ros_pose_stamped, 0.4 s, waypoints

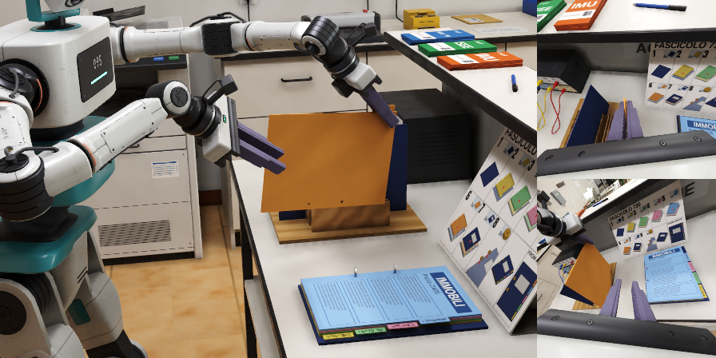R 525 -143 281, 63 52 -58, 18 -82 -54, 24. L 733 148 278, 53 35 -77, 52 -86 -4, 4. Base. Camera 745 -1694 786, -14 93 -33, 99 14 -4
right_pose: {position: {x: 0.5250, y: -0.1434, z: 0.2811}, orientation: {x: -0.889, y: 0.013, z: -0.347, w: 0.298}}
right_gripper: {position: 0.0239}
left_pose: {position: {x: 0.7328, y: 0.1482, z: 0.2778}, orientation: {x: -0.908, y: -0.246, z: -0.322, w: 0.107}}
left_gripper: {position: 0.0037}
base: {forward: 0.0000, left: 0.0000, turn_left: 0.000}

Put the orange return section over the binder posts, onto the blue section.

right_pose: {position: {x: 0.5005, y: -0.0774, z: 0.3277}, orientation: {x: -0.897, y: -0.114, z: -0.369, w: 0.214}}
left_pose: {position: {x: 0.7316, y: 0.1459, z: 0.2771}, orientation: {x: -0.910, y: -0.245, z: -0.318, w: 0.104}}
left_gripper: {position: 0.0000}
base: {forward: -0.0001, left: 0.0000, turn_left: 0.000}
